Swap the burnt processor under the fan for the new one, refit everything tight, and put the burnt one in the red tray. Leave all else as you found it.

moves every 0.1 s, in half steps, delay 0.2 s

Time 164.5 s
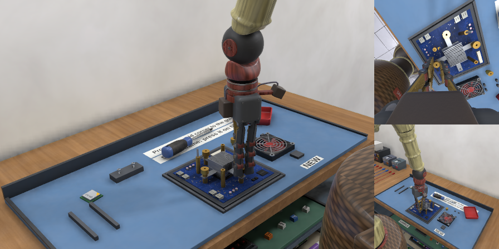C525 R526630468500600500453500588016e558466436

R502496499502386499500
R502496499502386499500
R503496498500386500500
R504498499500386500500
R503498500500394500500
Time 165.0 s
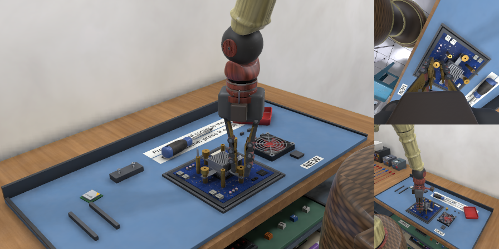C525 R525630468501600500401500514016e558466436

R502496499500432500500
R502496499500474500500
hold
hold
R504494499
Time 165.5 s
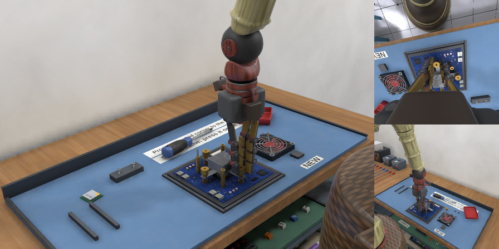C525 R525630468500600500416500445016e558466436

R504490499
hold
R502494499
hold
hold
R503490500
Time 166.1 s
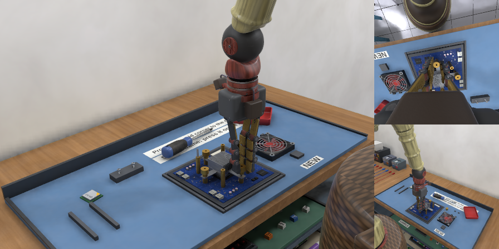C525 R526629468500600500416500445016e559466435

R503480500501504502500
R503458500501532502500
R500442497498562501500
R491446495497574500500
R476464488499574498500
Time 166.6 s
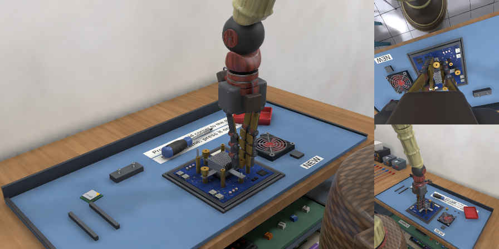C525 R525624468500600501409500459016e561463433

R451482483500582500500
R430492476498594501500
R422498472498602501500
R419496471500604503500
R421496470500604503500
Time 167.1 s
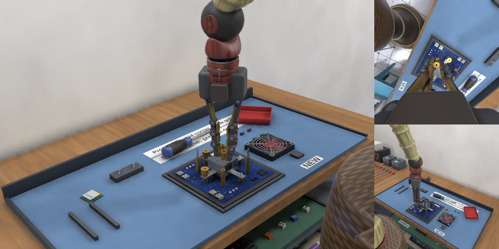C525 R513617464501600500406501534016e560460428

R424498471500604503500
R439512477498600501500
R456526483497594502500
R475550491498596504500
R490568497500600503500
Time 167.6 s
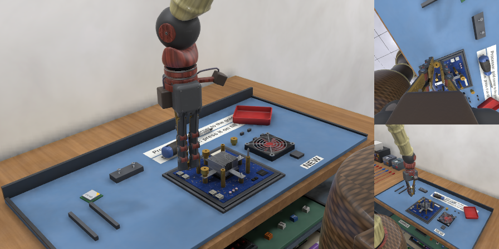C525 R494619457501600500471500596016e549464426

R502570499501590502500
R504558499501572502500
R503538498500544503500
R506524498
R503508500
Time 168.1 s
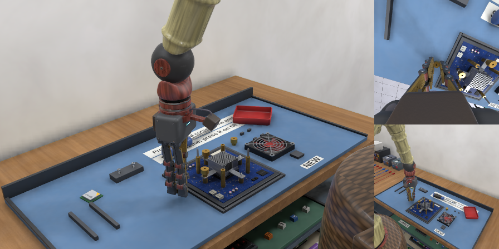C525 R492636456500600500546500589016e538474430

hold
hold
R502498499500500500511
hold
hold
hold
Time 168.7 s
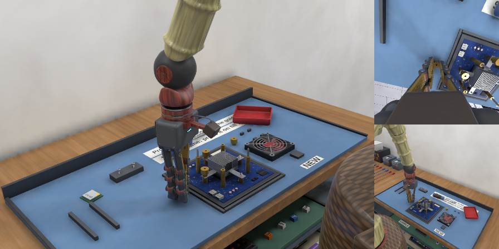C525 R492638456500600500549500587016e537477432

hold
R503496500
hold
hold
R503486500
R502472499500506500500
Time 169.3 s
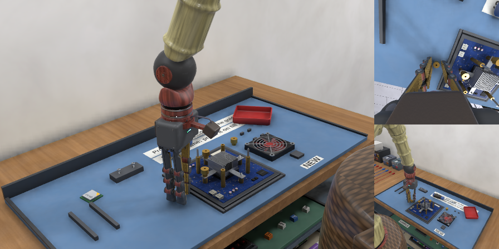C525 R492638456500600500549501587027e537477432

R502458499500542500500
R503452498500582500500
R504450499500602500500
R504450499500606500500
R506454505498606501500
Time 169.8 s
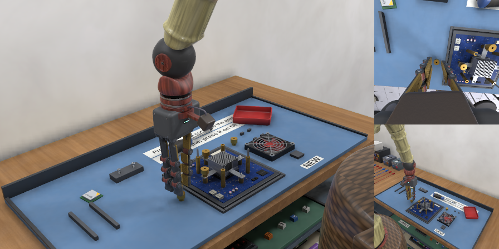C525 R492630456500600500578500562027e542470429

R512462509497606500500
R519472515497606500500
R524480522500606500500
R531488527500606500500
R536494530500604500500
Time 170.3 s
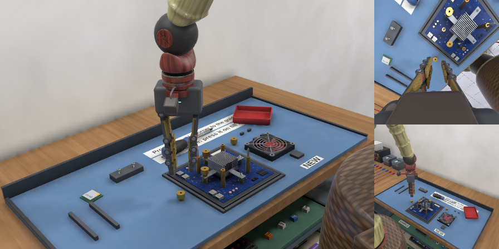C525 R494621458500600500598500480027e547466427

R537498532500604500500
R536500530500606500500
R531506527500606500500
R523514520500604500500
R515528509500602500500
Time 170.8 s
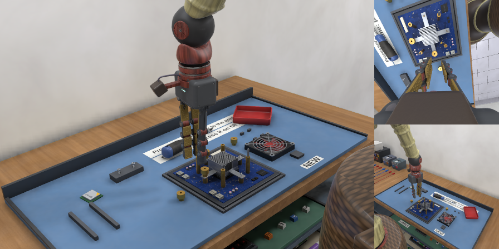C525 R502620466500600500539500408027e552465431

R508536504500594500500
R503538500500560500500
R502534499
R503518498
R504504499501500502500
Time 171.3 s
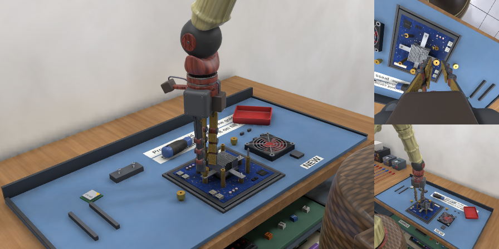C525 R505628469500600500459500409027e549469435

hold
hold
R502496499500500500481
R500496500
hold
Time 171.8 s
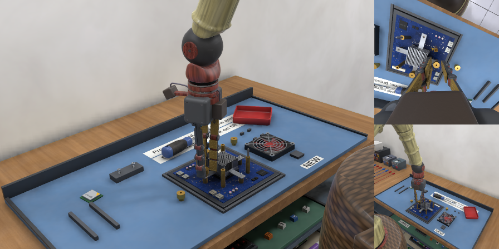C525 R505631469500600500457500410027e548471436

hold
hold
hold
hold
hold
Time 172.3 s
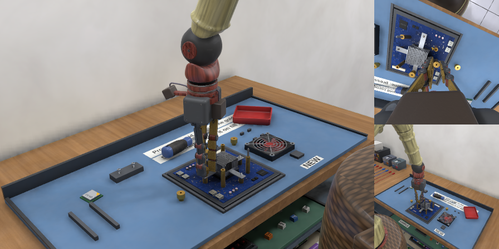C525 R505631469500600500457500410017e548471436

hold
hold
hold
hold
R502496499500454500500
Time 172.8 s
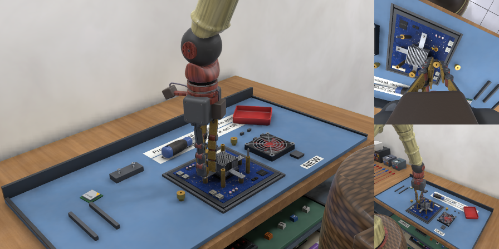C525 R505631469500600500457500410016e548471436

R502496499500408500500
R503496500502386499500
R503496500502386499500
R503496500500386500500
R503496500500386500500
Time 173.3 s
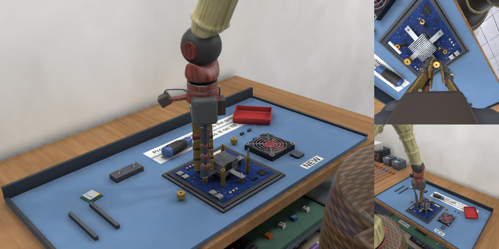C525 R505631469500600500520500402016e548471436

R503496500501386502500
R503496500501386502500
R503496500502386499500
R503496500502384499500
R503496500501384502500
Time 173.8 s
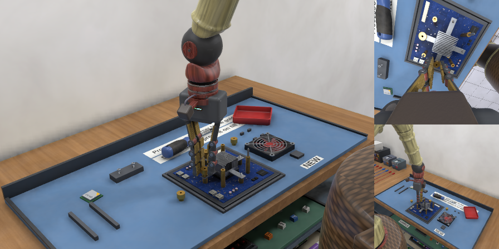C525 R505631469500600500597500477016e548471436

R501496502500386500500
R501496502502386499500
R501496502503386500500
R501496502501386502500
R501496502500386500500
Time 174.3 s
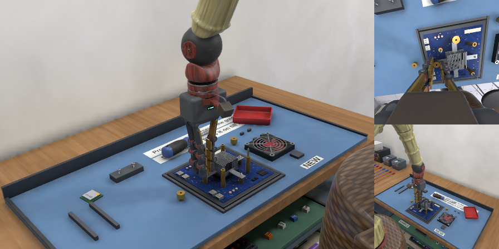C525 R505631469500600500575500566016e548471437

R501496502502386499500
R500496500503386500500
R500496500501386502500
R500496500501384502500
R500496500503384500500
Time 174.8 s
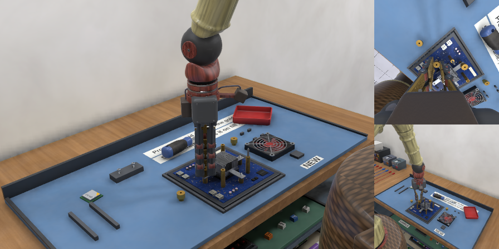C525 R505631469500600499472501596016e548471437

R500496500503386500500
R502496499501386502500
R502496499501386502500
R502496499501386502500
R502496499501386502510
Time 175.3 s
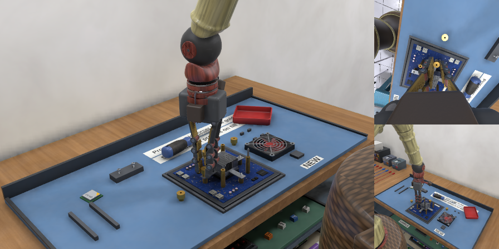C525 R505631469500600500406500533016e548471437

R502496499500386500508
R502496499500394500500
R502496499501432502500
R502496499501474502500
hold
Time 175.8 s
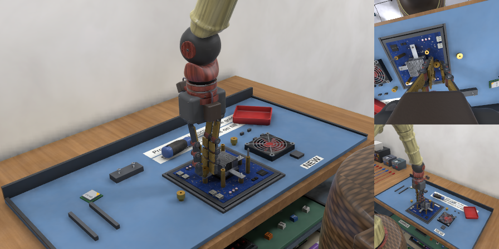C525 R505631469500600500420500440020e548471436

hold
hold
R504498499500500500500
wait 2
R502496499
R502496499500508500500
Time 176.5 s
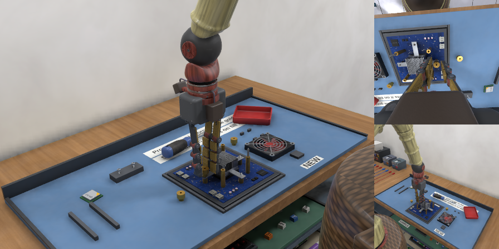C525 R505631469500600500423500436024e548471436

R502496499500546500500
R502496499500588500500
R500496500500610500500
R501496502498614501500
R503498500500614503500
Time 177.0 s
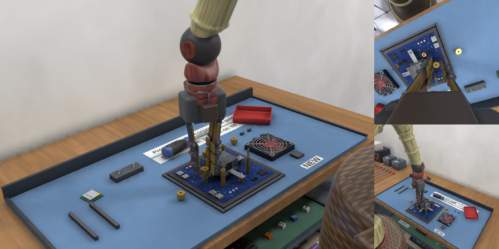C525 R505631469500600500404500473024e548471436

R504498499500614500500
R504496499500614500500
R503496500500614500500
R503496500500614500500
R503496500498614501500
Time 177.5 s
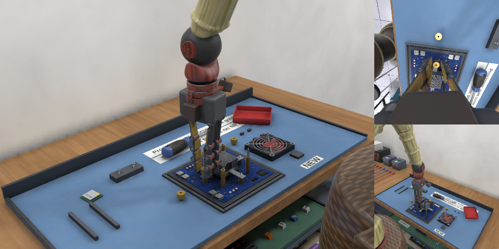C525 R505631469500600500436500577024e548471436

R502496499498614501500
R504498499500614500500
R504498499500614500500
R503496498500614500500
R502496499498614501500
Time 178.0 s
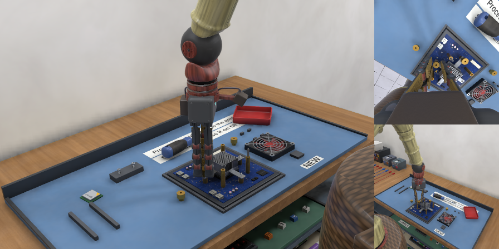C525 R505631470500600500524500597024e548471436

R502496499498614501500
R504498499500614500500
R503496498500614500500
R503496498500614500500
R502496499500614503500
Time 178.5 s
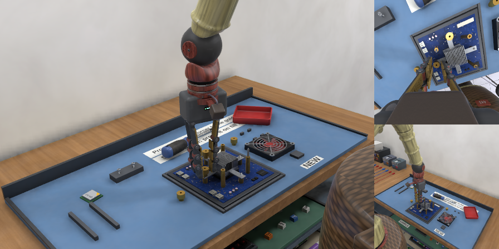C525 R505631469500600500596500528024e548471436

R502498499500614503500
R502496499500616500500
R502496499500616500500
R502496499498614501500
R503498498498614501500
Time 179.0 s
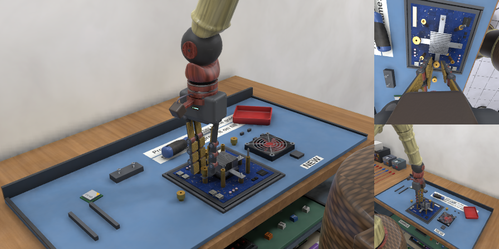C525 R505631469500600500572500430024e548471436

R503496500500614500484
R503496500500614500500
R503496500500606500500
R503498500500568500500
hold
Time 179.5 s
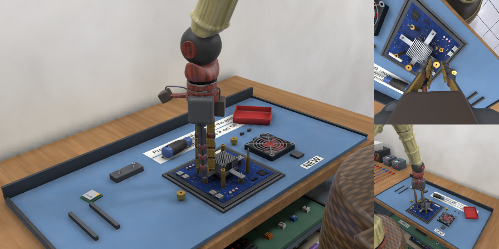C525 R505631469500600500476500403024e548471436

R501498502501504502500
hold
hold
hold
R501496502500452500500
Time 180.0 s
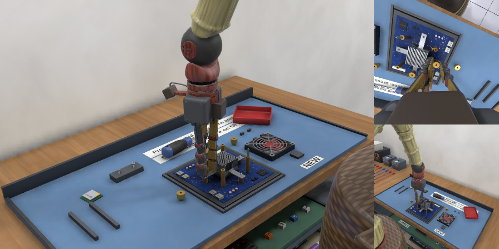C525 R505631469500600500457500410016e548471436

R503496500500406500500
R503496500503386500500
R503496500503384500500
R501496502501384502500
R501496502500386500500
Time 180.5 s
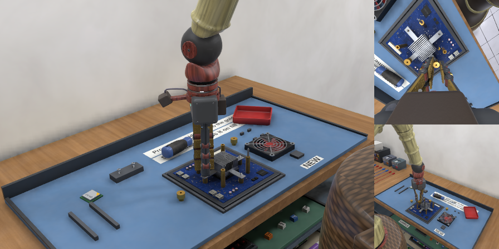C525 R505631469500600500519500402016e548471436

R501496502502386499500
R501496502503384500500
R500496500501384502500
R500496500500386500500
R500496500500386500500
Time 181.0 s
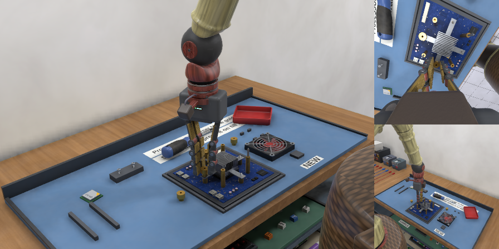C525 R505631469500600500595500468016e548471436

R500496500501386502500
R502496499501386502500
R502496499500386500500
R502496499502386499500
R502496499502386499500
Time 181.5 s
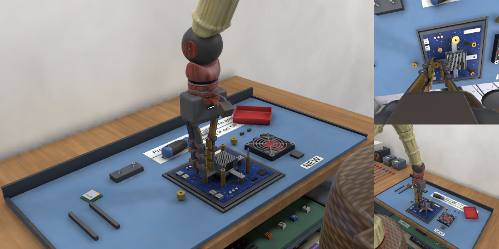C525 R505631469500600500576500565016e548471436

R502496499500386500500
R502496499500386500500
R502496499501384502500
R502496499501384502500
R502496499502386499500
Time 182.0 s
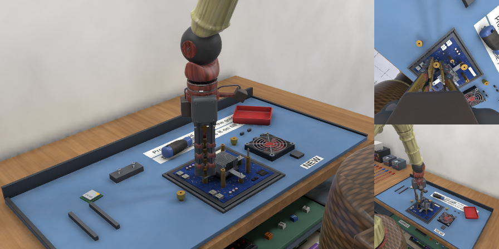C525 R505630469500600500481500598016e548471436

R502496499502386499500
R502496499501386502500
R503496500501386502500
R503496500500386500500
R503496500500386500510
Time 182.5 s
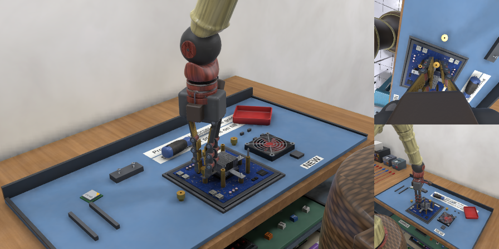C525 R505630469500600500403500523016e548471436

R503496500501386502508
R503496500501394502500
R503496500503432500500
R503498498502474499500
R503498498500496500500
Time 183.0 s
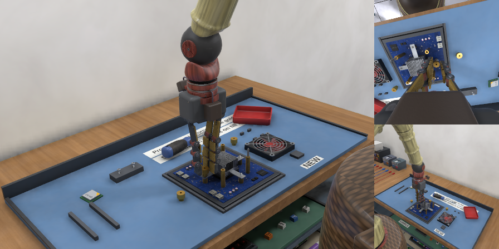C525 R505630469500600500420500440024e548471436

hold
hold
hold
R502496499500546500500
R500496497500592500500
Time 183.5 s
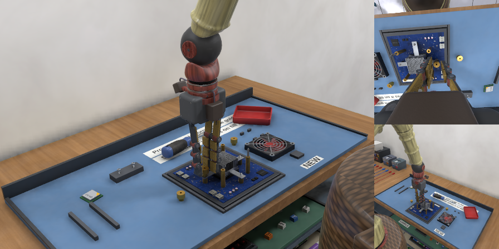C525 R505630469500600500423500436024e548471436

R502496499498612501500
R503498500498614501500
R503498500500616500500
R503496500500614500500
R502496499500614500500
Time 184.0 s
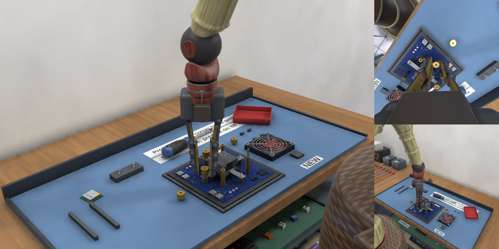C525 R505631469500600500401500515024e548471436

R503496500500614500500
R503498500500614500500
R503496500498614501500
R504496499498614501500
R504496499500614500500
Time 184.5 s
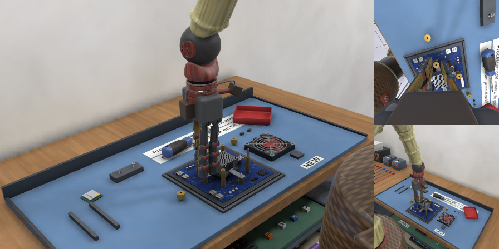C525 R505630470500600500463500593024e548471436

R503498498500614500500
R503498498500614500500
R503496498500614500500
R503496500501614502500
R503496500500614503500
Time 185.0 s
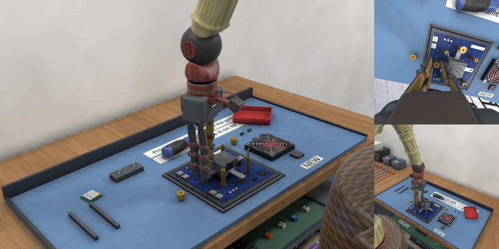C525 R505631469500600500562500579024e548471436

R503498498498614501500
R503496498498616501500
R502496499500614500500
R502496499500614500500
R502496499498614501500
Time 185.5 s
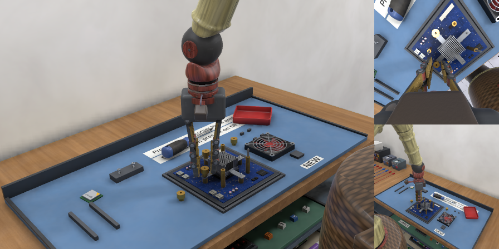C525 R505630469500600500599500486024e548471436

R502498499498614501500
R502498499500614500500
R502496499500614500500
R502496499500614500484
R504496499500614500500
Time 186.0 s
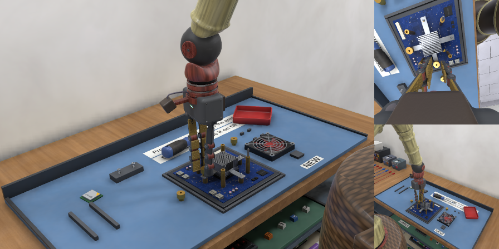C525 R505631469500600500538500407024e548471436

R503498500501606502500
R503496500501568502500
R502496499500526500500
R503496500
hold
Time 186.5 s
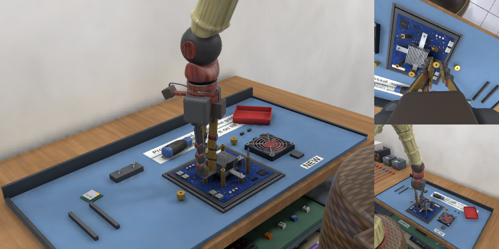C525 R505631469500600500458500409017e548471436

hold
hold
R503496500500454500500
R503496500500408500500
R503496500501388502500
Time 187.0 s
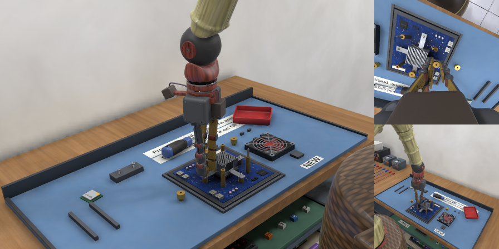C525 R505631469500600500460500408016e548471436

R503496500501384502500
R503496500500384500500
R503496500502384499500
R503496500503384500500
R503496500503384500500
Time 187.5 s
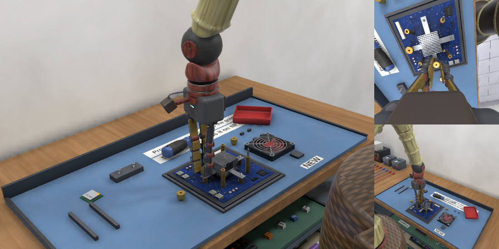C525 R505631469500600500557500418016e548471436

R501496502500386500500
R501496502500386500500
R501496502501386502500
R501496502503386500500
R500496500503386500500
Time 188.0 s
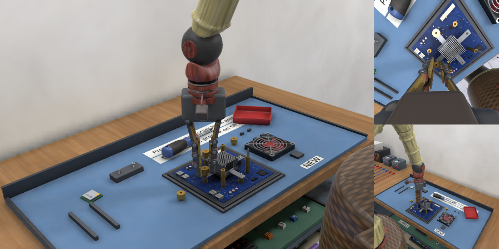C525 R505631469500600499600500509016e548471436

R500496500501386502500
R500496500500386500500
R500496500502384499500
R500496500503384500500
R502496499501386502500
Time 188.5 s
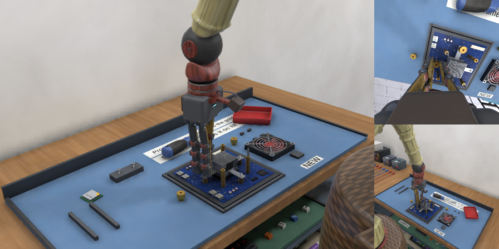C525 R505630469500600499543500590016e548471436

R502496499501386502500
R502496499502386499500
R502496499502386499500
R502496499501386502500
R502496499501386502500
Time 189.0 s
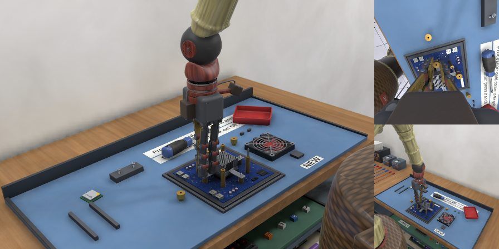C525 R505630469501600500435501576016e548471436

R502496499500386500500
R502496499500386500500
R502496499501386502510
R502496499501386502508
R502496499500392500500
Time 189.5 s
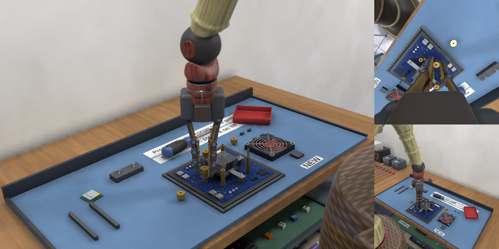C525 R505630469500600500402500482016e548471436

R503496500500432500500
R504496499501474502500
hold
hold
Re480498513
